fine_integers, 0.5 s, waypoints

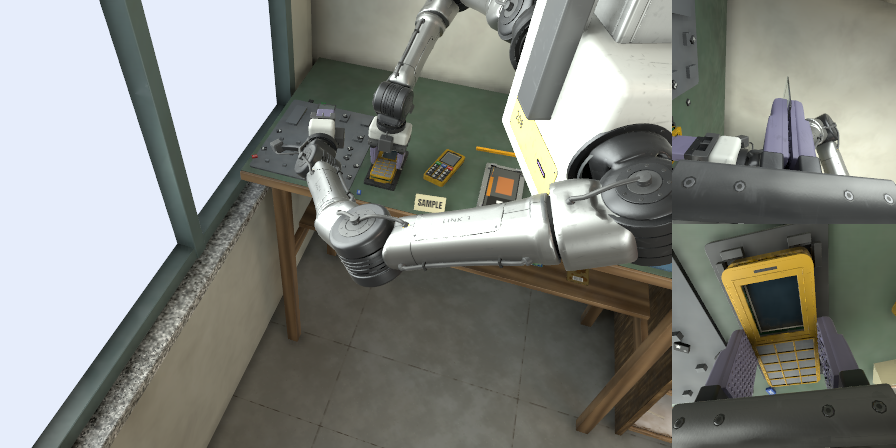R 255 -367 896, 0 -1 -100, -93 36 0, 55. L 411 -342 1045, -11 -99 1, 1 1 100, 1. Base. Camera 433 661 1787, -3 -67 -74, -100 4 1
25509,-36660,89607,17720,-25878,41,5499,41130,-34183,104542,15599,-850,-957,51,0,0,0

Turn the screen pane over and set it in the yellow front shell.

25424,-36702,88835,17720,-25879,47,4664,41166,-34187,104558,15598,-849,-957,0,-6,-17,0
